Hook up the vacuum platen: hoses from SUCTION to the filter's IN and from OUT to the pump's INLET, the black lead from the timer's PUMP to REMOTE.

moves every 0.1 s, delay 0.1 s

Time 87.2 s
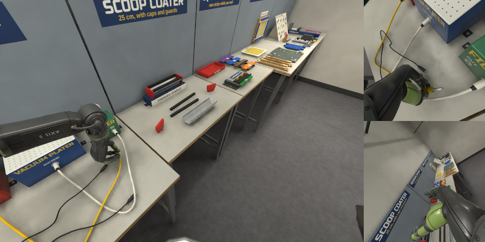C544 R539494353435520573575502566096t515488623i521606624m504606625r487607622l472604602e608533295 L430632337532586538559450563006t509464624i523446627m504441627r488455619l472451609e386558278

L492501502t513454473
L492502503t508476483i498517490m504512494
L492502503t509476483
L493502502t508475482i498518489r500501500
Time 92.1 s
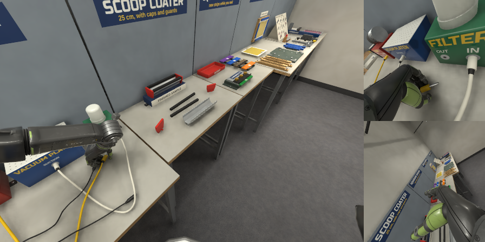C544 R539494353435520573575502566096t515488623i521606624m504606625r487607622l472604602e607533295 L415644338502600505600498505025t515473624i521433625m504434625r488433622l472431609e394560286

L500499495501508499500
L499499493501511499500e492495493
L499502495501508500500e495495496
L499505498501503500500m500498500
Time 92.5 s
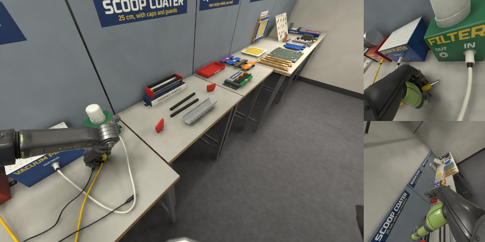C544 R539494353435520573575502566096t515488623i521606624m504606625r487607622l472604602e608533295 L415644336504600506600496493025t515473624i521433625m504434625r488433622l472431609e392558284

L501506499
L501505499m500497502
Lm500497502
hold
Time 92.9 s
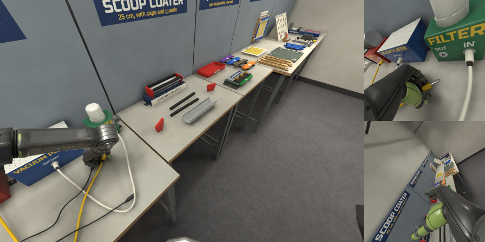C544 R538492353434519573575502566096t515488623i521606624m504606625r487607622l472604602e607532296 L414643336503600507600497492025t515473624i521433625m504434624r488433622l472431609e391557284

Li500500501m500496503
Lt500495500i500504501m500501502r500505500l500506500
Lm500502501
Lt500495500i500506500m500504501r500505500l501506500
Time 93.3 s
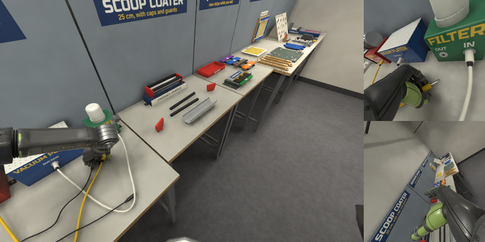C544 R538493353434520573575502566096t515488623i521606624m504606625r487607622l472604602e607532296 L414643337503600507600498492022t515471624i521434626m504435625r488435622l472434610e391557285

Lt500495500i500507499m500504500r500505500l501506500
Lt500495500i500508499m500504500r500505500l500506500
Lt500495500i500507500m500504501r500505500l500506500
Lt501494498i500504499m501500500l500502500
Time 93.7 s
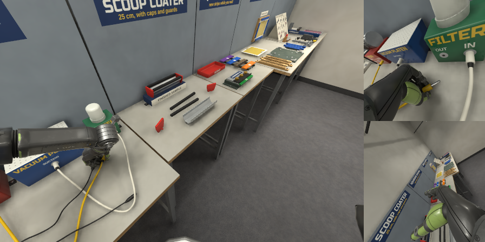C544 R538493353435520573575502566096t515488623i521606624m504606625r487607622l472604602e607533296 L414643337503600507600498492013t515467625i521439626m504439625r488442622l472441610e391557284

Lt502483494i500509497m500502499
Lt503473488i499514493m500505497
Lt503470487i499519493m500508497r500502500l500501500
hold
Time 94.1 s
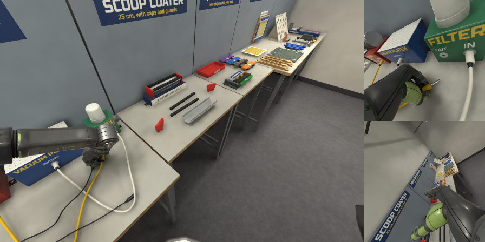C544 R538493353435520573575502566096t515488623i521606624m504606625r487607622l472604602e607532296 L414643337503600507600498492010t515464624i521438626m504439625r488443622l473442610e391557284

hold
hold
Lm501509497
hold
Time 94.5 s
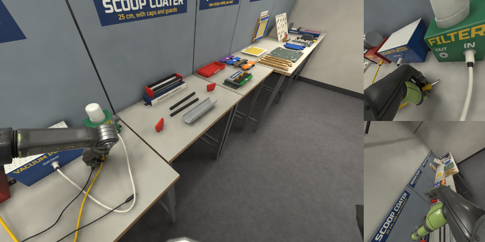C544 R538493353435520573575502566096t515488623i521606624m504606625r487607622l472604602e607532296 L414643337503600507600498492010t515464624i521439626m504439625r488444622l472444610e391557284

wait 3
L502498499
L502491498500499498500
L501488499502494496500e497492497
L501489499504490494500
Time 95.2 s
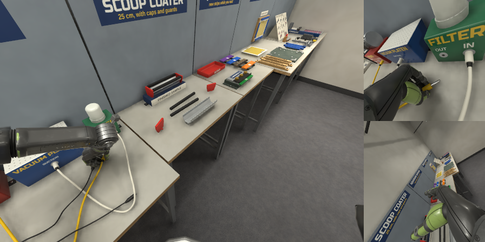C544 R538493353435520573575502566096t515488623i521606624m504606625r487607622l472604602e607532295 L415641336504600507600496492010t515464624i522439626m504439625r488444622l472444610e391556283

L501491500505487493500
L501494499504485492500
L502494500504484490500
L502495501504485490500
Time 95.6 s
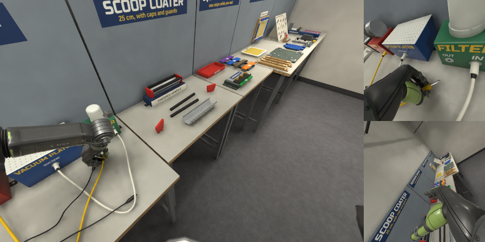C544 R539494353435520573575502566096t515488623i521606624m504606625r487607622l472604602e608533295 L415640336511599513599488507010t515464624i522439626m504439625r488443623l472444610e389556281

L502496501504485490500
L503496501503485490500
L504496501502485489500
L504495501502486490500
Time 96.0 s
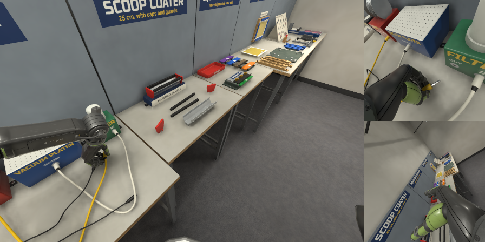C544 R539494353435520573575502566096t515488623i521606624m504606625r487607622l472604602e608533295 L417638337522595523591471531010t515464624i522439626m504439625r488443623l472444610e387557279

L504496501502490492500t504471487r500506497l500501500
L503497501501493494500
L502498501501496496500
L501498500
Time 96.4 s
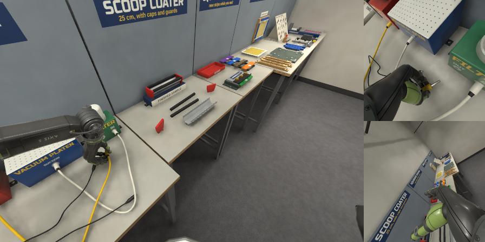C544 R538494353435520573575502566096t515488623i521606624m504606625r487607622l472604602e608533295 L419636339529591530580460544010t515464624i522440626m504439625r487444622l472444610e385558277

hold
hold
L498499505499497500500
L495499511499494500500
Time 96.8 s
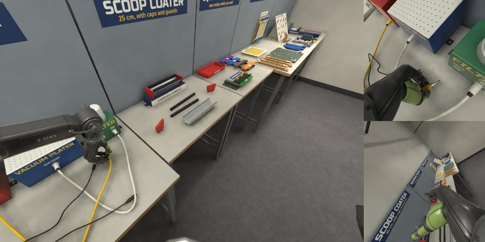C544 R538494353435520573575502566096t515488623i521606624m504606625r487607622l472604602e608533295 L419636339530590531579458545010t515464624i522440626m504439625r487444622l472445610e385558277

L493499516499492500500
L491499519499491500500
L490499517499493500500
L490499514500495500500
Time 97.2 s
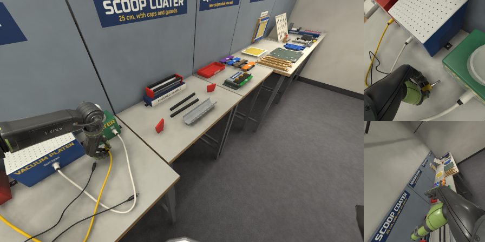C544 R539494353435520573575502566096t515488623i521606624m504606625r487607622l472604602e608533295 L416636346527591532574459554010t515464624i522440626m504439625r487444622l472445610e389559281

L492499510500496500500
L495499507500497500500
L496499505
L497498505500497500500
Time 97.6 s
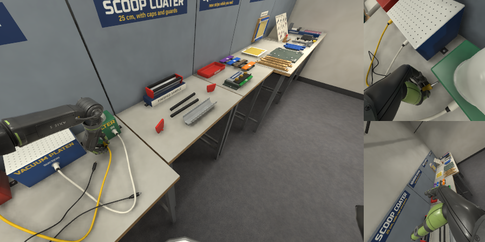C544 R538494353435520573575502566096t515488623i521606624m504606625r487607622l472604602e608533295 L412636351525591533570460558010t515464624i522440626m504439625r487444622l472445610e391559283

L500498505500491500500
L502499505500487500500
L501499502501491500500
L500499500
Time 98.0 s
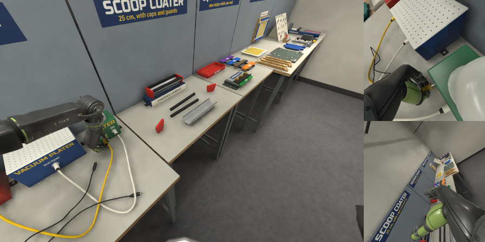C544 R539494353435520573575502566096t515488623i521606624m504606625r487607622l472604602e608533295 L412636353521591535563460566010t514464624i522440626m504439625r487443622l472445610e394560286

L500499499500499500500
hold
hold
L498498501t505465483i498521491m500511496
